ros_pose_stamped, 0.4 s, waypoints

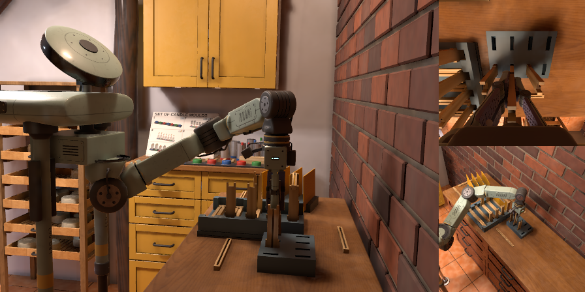R 758 -81 133, 1 0 -100, 16 -99 0, 9. Base. Camera 1000 -1175 411, -33 93 -12, 94 34 2
pose: {position: {x: 0.7583, y: -0.0811, z: 0.1329}, orientation: {x: 0.997, y: 0.081, z: 0.003, w: 0.000}}
gripper: {position: 0.0085}
base: {forward: 0.0000, left: 0.0000, turn_left: 0.000}

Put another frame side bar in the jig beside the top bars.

pose: {position: {x: 0.6122, y: -0.0427, z: 0.1483}, orientation: {x: 0.997, y: 0.081, z: 0.003, w: 0.000}}
gripper: {position: 0.0000}
base: {forward: 0.0001, left: 0.0000, turn_left: 0.000}
